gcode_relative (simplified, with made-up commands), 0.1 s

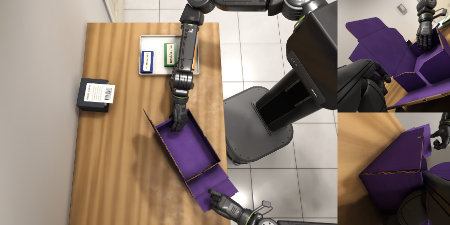R 550 -97 17, 57 3 -82, -2 100 2, 24, tips 12 21 104, 17 58 105, 3 58 105, -11 58 102, -23 60 92. L 537 217 88, 24 -40 -88, -46 75 -47, 30, tips 13 -10 91, 13 -68 91, 5 -36 62, -8 -34 56, -18 -33 50. Base. Camera 666 109 1056, -11 -24 -96, -90 43 0

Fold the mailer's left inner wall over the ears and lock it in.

T1 G91 G1 X0.0 Y0.0 Z0.0 A0.0 B0.0 C0.0 S23.8
T2 G91 G1 X0.0 Y0.0 Z0.0 A0.0 B0.0 C0.0 S29.4
